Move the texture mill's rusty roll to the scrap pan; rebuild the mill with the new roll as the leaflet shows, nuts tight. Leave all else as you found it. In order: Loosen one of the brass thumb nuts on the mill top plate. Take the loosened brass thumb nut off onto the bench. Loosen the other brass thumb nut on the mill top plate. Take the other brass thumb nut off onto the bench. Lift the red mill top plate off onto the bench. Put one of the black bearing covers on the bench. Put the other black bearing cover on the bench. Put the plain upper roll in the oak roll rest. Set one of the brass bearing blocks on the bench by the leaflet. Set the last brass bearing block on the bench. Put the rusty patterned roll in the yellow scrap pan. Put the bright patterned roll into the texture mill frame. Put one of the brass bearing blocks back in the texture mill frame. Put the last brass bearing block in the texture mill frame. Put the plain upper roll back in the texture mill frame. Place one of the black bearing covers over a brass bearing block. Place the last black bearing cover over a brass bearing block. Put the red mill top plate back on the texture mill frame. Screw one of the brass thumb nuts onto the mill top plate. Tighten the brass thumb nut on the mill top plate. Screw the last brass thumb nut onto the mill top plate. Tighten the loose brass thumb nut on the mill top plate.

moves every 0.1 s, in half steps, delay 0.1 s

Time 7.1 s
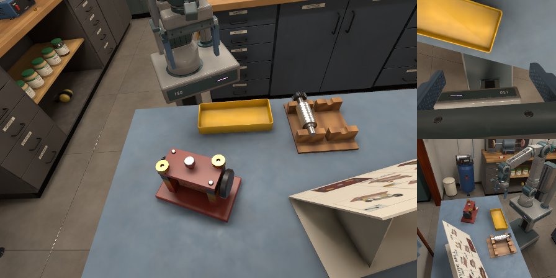C550 R483582386500600501406500467110e458504467

hold
R503494486500516500500
R507484465499540499500
R511482440497564500500
R512486428500582500500
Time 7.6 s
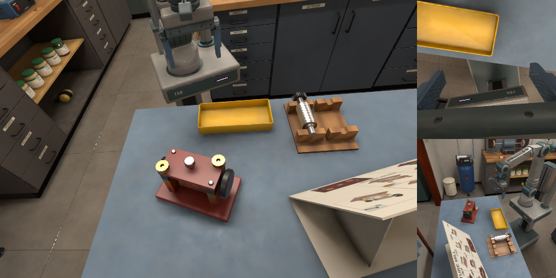C550 R484580379500600500400500491110e460504462

R513492421500592500500
R515496416500594500500
R516496418499594499500
R516496418499596499500
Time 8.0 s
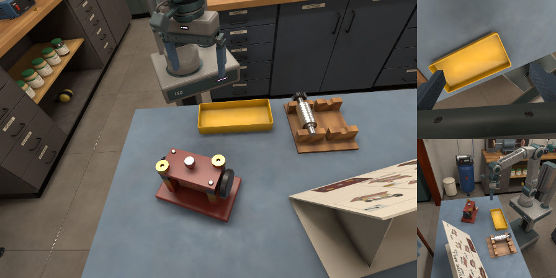C550 R487578363500600500415500553110e465507447

R513498418499596499500
R513498418500594500500
R516498418497594500500
R516498418497594500500
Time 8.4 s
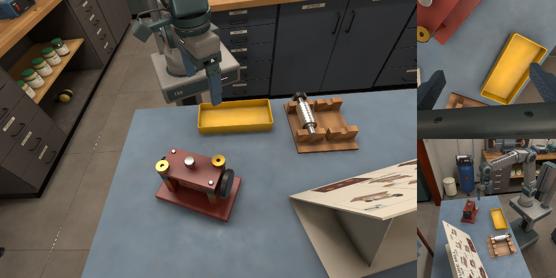C550 R490578346500600501467499594110e471513432

R515498419499594499500
R513500418499594499500
R515504416499594499500
R516508418497594500500
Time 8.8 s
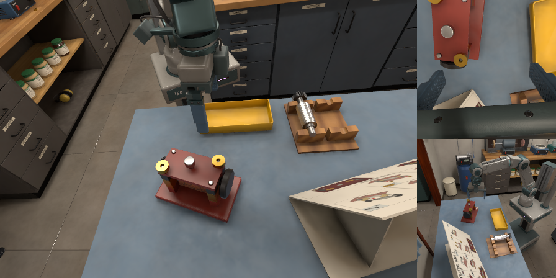C550 R493578330500600500532500595110e477523416

R513520429499582501500
R511532446500562500500
R505528469499538499500
R501514487
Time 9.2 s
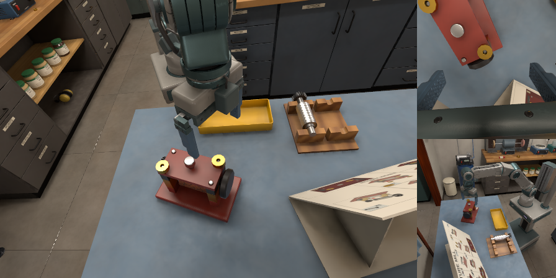C550 R495583318500600501571500571110e481534404

hold
hold
hold
R499522501500500500460
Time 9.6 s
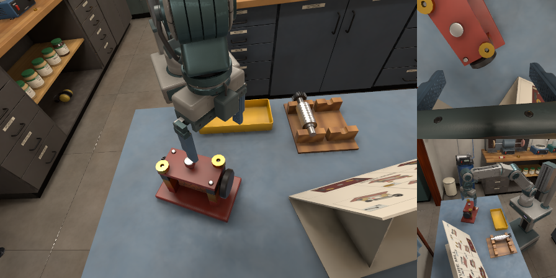C550 R495583318500600500572500570110e481534405

R497546503500500500460
R496564504500500500460
R496568504500500500480
R496566504
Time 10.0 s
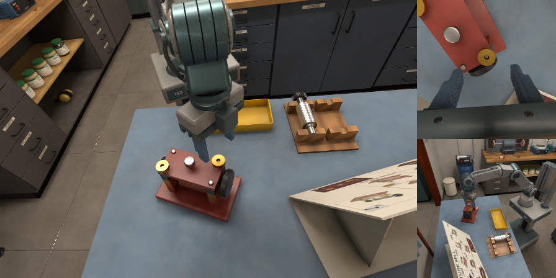C550 R495594319500600500572500570050e482533406

R499562501
R499548501
R500534500
R500518500
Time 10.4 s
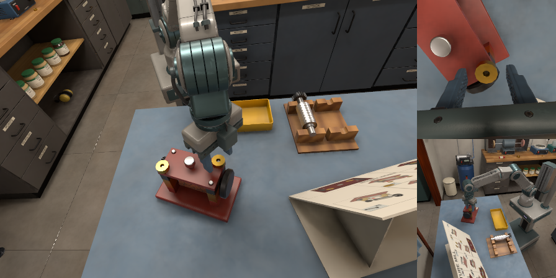C550 R494605319500600500572500570050e483533405

hold
hold
hold
hold
R500500500500500500471
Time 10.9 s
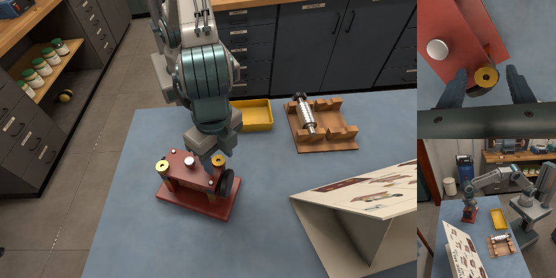C550 R495606319500600500572500570050e483533405

hold
hold
hold
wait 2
R500500500500456500490
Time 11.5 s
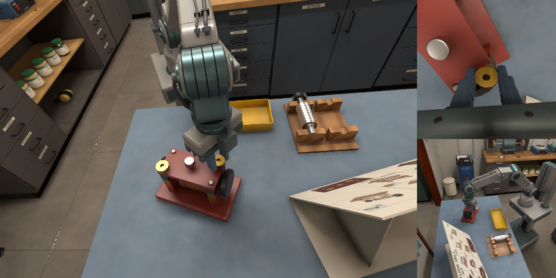C550 R494606319500600500572500570027e483533405

R500500500501410501500
R500500500501384501500
R500500500501382501500
R500500500501382501500
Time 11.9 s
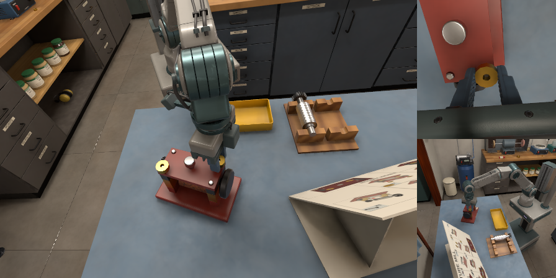C550 R494606319500600500520500598027e479533404

R500500500501384501500
R501500499501384501500
R501500499501382501500
R501500499501382501500
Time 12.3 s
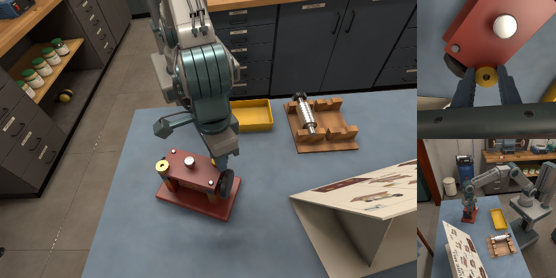C550 R494606319500600500442500581027e475533404

R501500499501382501500
R501502499501384501500
R501502499501384501500
R503502500503384503500
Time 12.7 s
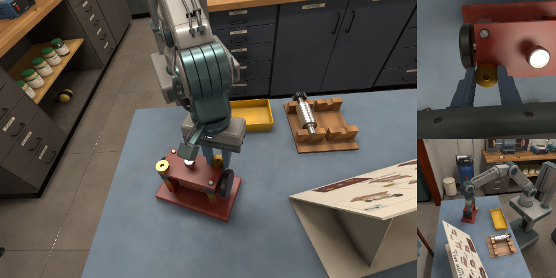C550 R494605319501600499401501513027e470532403

R503502500501382504500
R503502500500382503500e474506489
R503502500500382503500
R503502500500382503500
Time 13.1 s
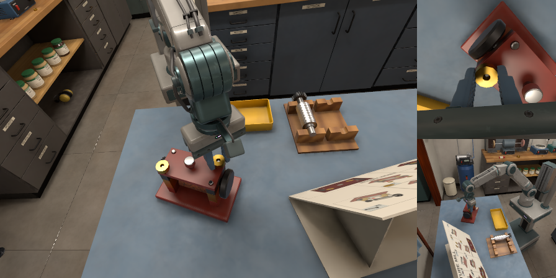C550 R494605319501600500423500436027e465533401

R503502500500384503500
R503502500500384503500
R503502500500382503500
R503502500501382501500
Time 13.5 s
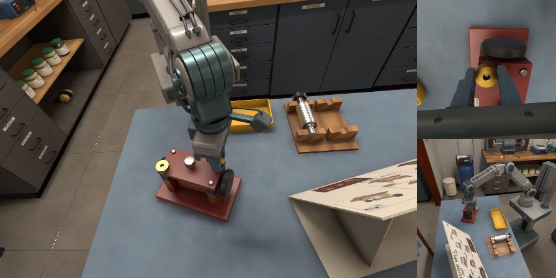C550 R494605319500600500494500400027e461535399

R503502500501382501500
R503502500501382501500
R504502501501382501500
R504502501501384501500
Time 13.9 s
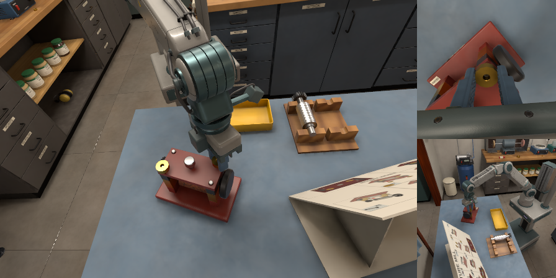C550 R494605319500600500569500428027e456536398

R504504501501390501500
R504504501501428501500e483514489
hold
hold
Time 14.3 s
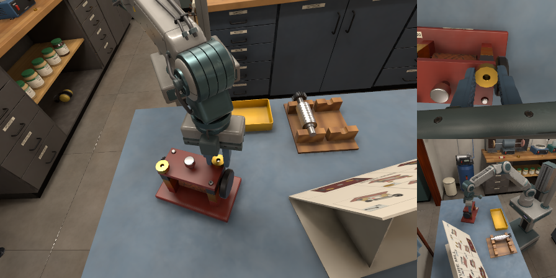C550 R494605319500600499598500481027e453538396

R504504501501500501500
hold
R500500500500500500500
hold
hold
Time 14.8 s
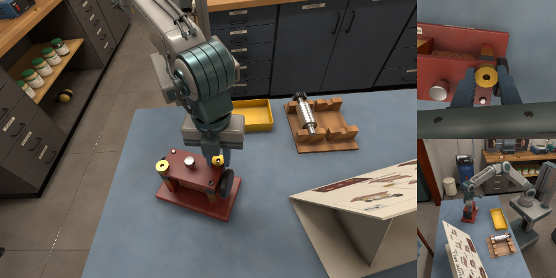C550 R494605319500600499598500482027e453538396

hold
R500500500500500500500
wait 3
R503502500500548500512
R504502501500592500500
R504502501500616500500
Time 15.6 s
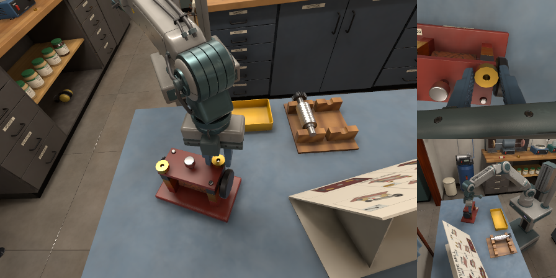C550 R494605319500600500593500463039e455537397

R500500500499616499500
R499498499499618499500
R499498499499618499500
R500500500499618499500
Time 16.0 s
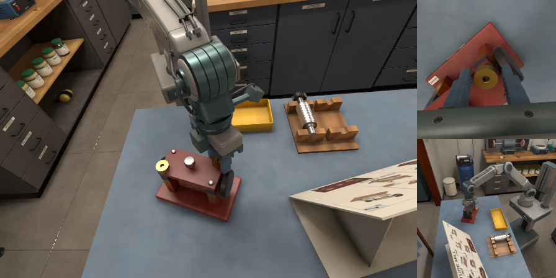C550 R495605319500600500536500407039e460535399

R500500500500616497500
R499500501501616499500
R499500499500616500500
R500498500500618500500
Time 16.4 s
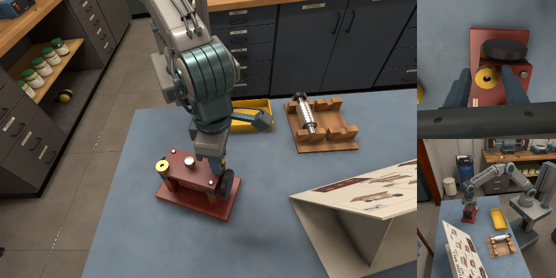C550 R494606319500600500457500410039e465534400

R500498500499618499500e516496507
R499498501499616499500
R499500501499616499500
R500500500499618499500
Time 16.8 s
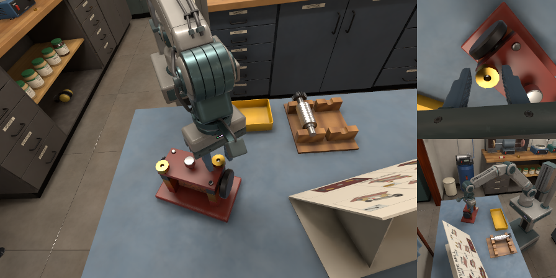C550 R494605319500600500405500470039e468533402

R500500500499618499500
R500500500500616500500
R500500500499616499500
R500500500499616499500
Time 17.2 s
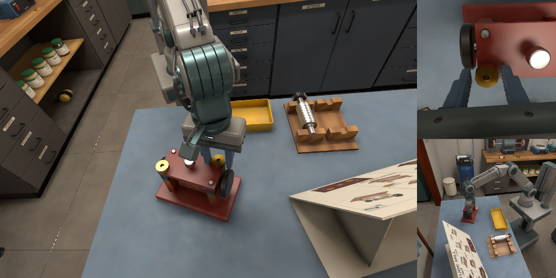C550 R494605319499600500413500549039e473533403

R499500499499618499500
R500498500499618499500
R500500500499616499500
R499500501499616499500
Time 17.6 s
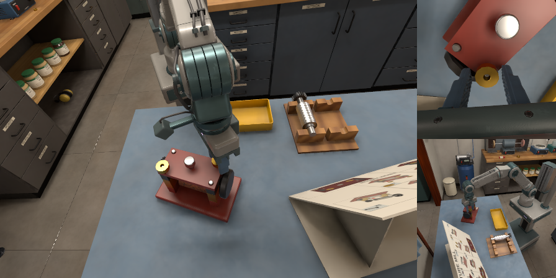C550 R495605319500600500477500597039e478533404

R497500500499616499500
R500500500499618499500
R500498500499610499500
R500500500500572500500
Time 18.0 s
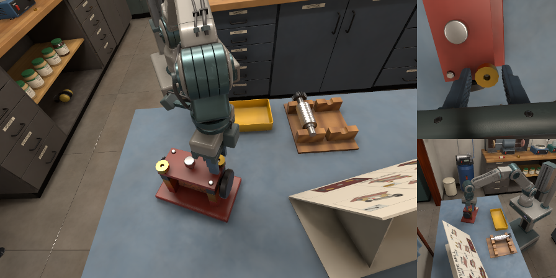C550 R494605319500600500555500583039e483533405

hold
R500500500500504500500
hold
hold
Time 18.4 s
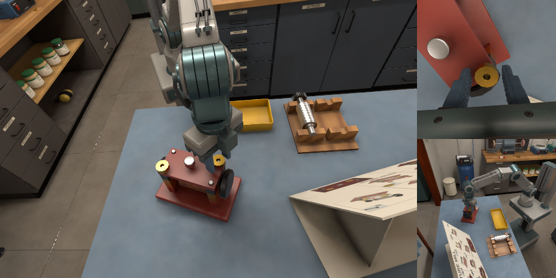C550 R494605319500600500572500569039e484534405

R500500500500454500484
R500500500501408501500e474494495
R500500500501384501500
R500500500501384501500
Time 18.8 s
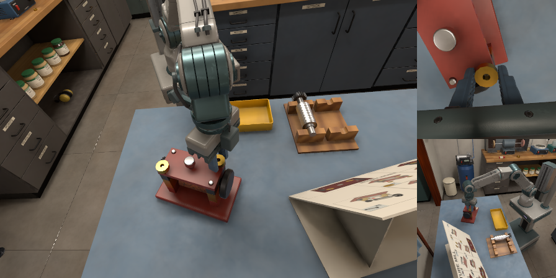C550 R495605319500600500539500592029e480533405

R500500500501384501500
R500500500501382501500
R500500500503382500490
R500500500503382500500
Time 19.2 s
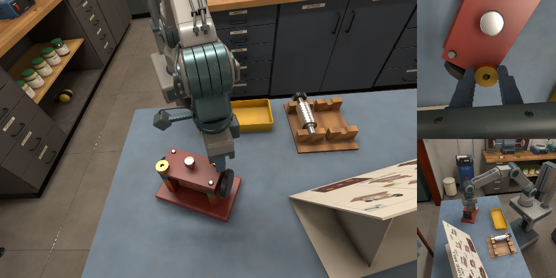C550 R494605319500600499459500591029e475532404

R500500500501384501500
R500500500501384501500
R500500500501382501500
R501500499501382501500
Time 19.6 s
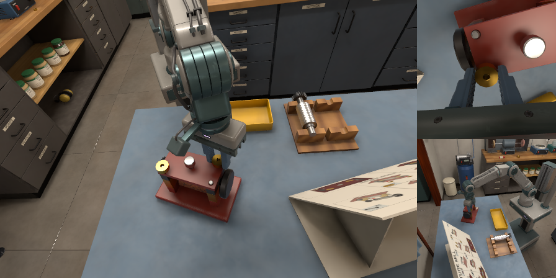C550 R494605319501600500406501533029e471532403

R501502499500382503500
R501502499500384503500
R501502499500384503500
R503502500500382503500
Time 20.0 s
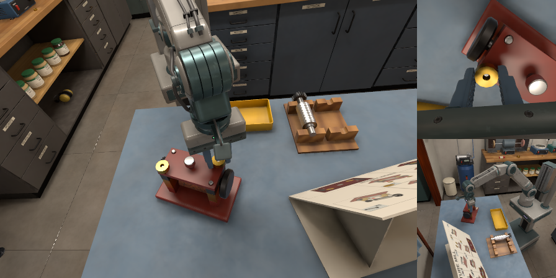C550 R494605319501600500411500454028e466533401

R503502500501382501500
R503502500501382501500e473510490
R503502500500384500500
R503502500500384500500
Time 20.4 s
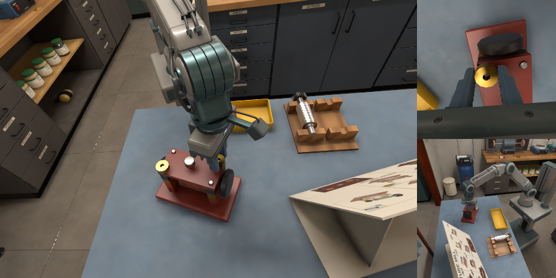C550 R494605319500600500474500403028e461535400

R503502500500382500500
R503502500501382501500
R503502500501382501500
R504502501501382501500
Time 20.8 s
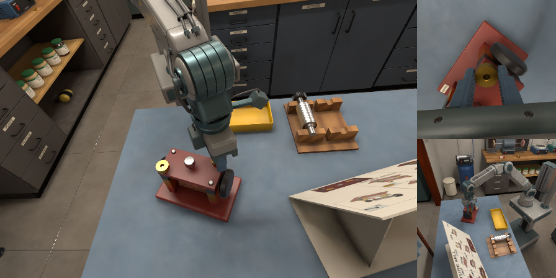C550 R494605319500600500553500415028e457536398

R504502501501382501500
R504502501501390501500
R504502501503428500500
hold
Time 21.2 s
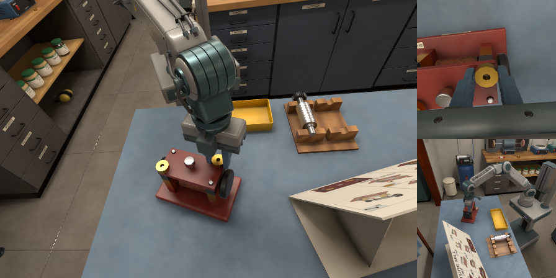C550 R494605319500600499597500476028e454538396

hold
R504502501500500500500
hold
hold
R504502501500546500510
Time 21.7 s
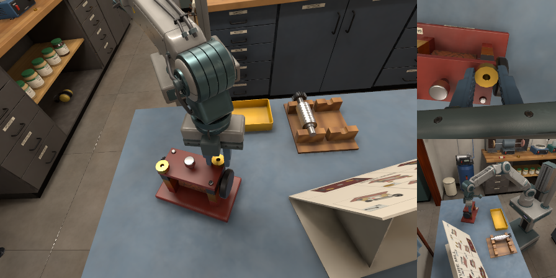C550 R494605319500600500598500482028e454538396

R504502501500592500500
R503502500499616499500
R499500499499618499500e516490507
R497498500499618499500
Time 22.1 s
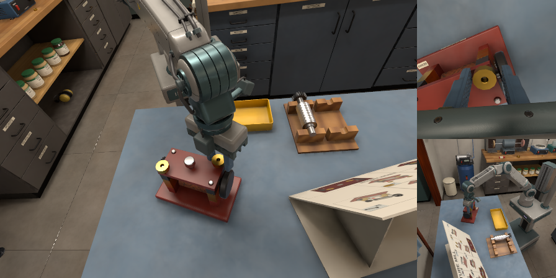C550 R495605319500600500563500423038e457536398

R500500500500618500500
R501500501500616500500
R500498500499616499500
R497498500499618499500
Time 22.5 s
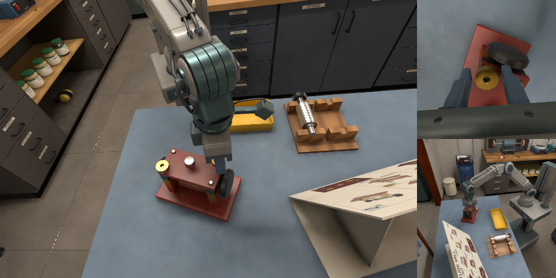C550 R495605319500600500486500401038e462534400

R499500501500618500500
R500500500500616500500
R500500500499616499500
R499498499499618499500
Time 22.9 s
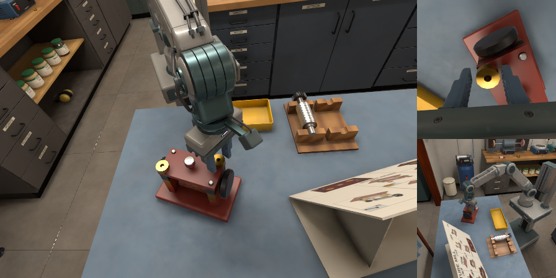C550 R495605319500600500418500442038e467533401

R500500500499618499500
R500500500500616500500
R499500501499616499500
R499498499499616499500e516500504
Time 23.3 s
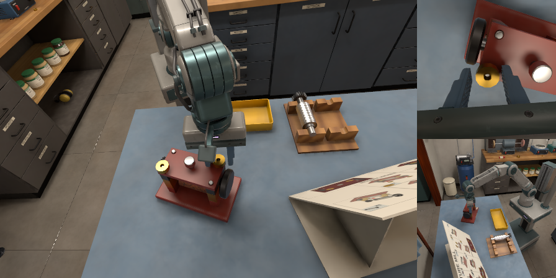C550 R495605319500600500402500521038e471532403

R500500500499618499500
R500500500500618497500
R500500500499616499500
R500498500499616499500
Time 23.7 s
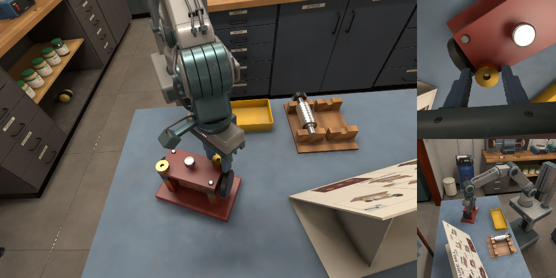C550 R495605319500600500448500586038e475532404

R500498500500616500500
R499500501500618500500
R497500500499618499500
R499500501499616499500
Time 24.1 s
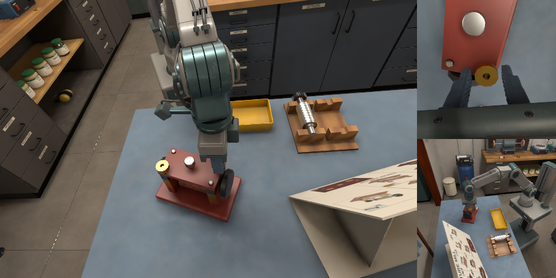C550 R495605319500600500528500596038e480533405

R500498500499608499500
R501500499500572500500
R500500500500530500500
hold
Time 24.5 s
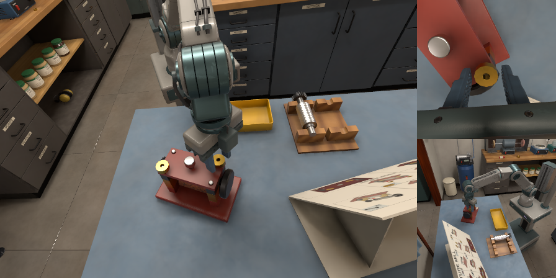C550 R495605319500600500572500569038e483534405

hold
R500500500
R500500500500476500484
R500500500500432500500
